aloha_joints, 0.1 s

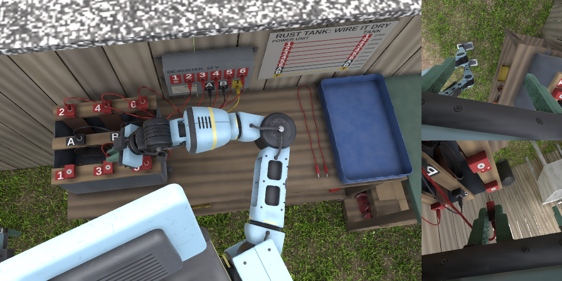R joints 122 41 -86 112 -83 49 10, 498 -21 1108, 26 70 -67, -90 42 9, 11. L joints 143 71 -94 127 -68 102 -53, 356 318 1101, 0 -1 -100, 93 -36 0, 110. Torso joints 432. Base. Camera 123 -150 2075, 28 -15 -95, -45 -89 1
[2.498, 1.241, -1.646, 2.223, -1.184, 1.785, -0.924, 1.00, 2.131, 0.715, -1.494, 1.962, -1.446, 0.847, 0.180, 0.10, 0.432, 0.000, 0.000, 0.000]

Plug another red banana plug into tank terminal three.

[2.492, 1.241, -1.651, 2.224, -1.189, 1.780, -0.924, 1.00, 2.071, 0.651, -1.552, 1.921, -1.555, 0.750, 0.131, 0.00, 0.434, 0.000, 0.000, 0.000]
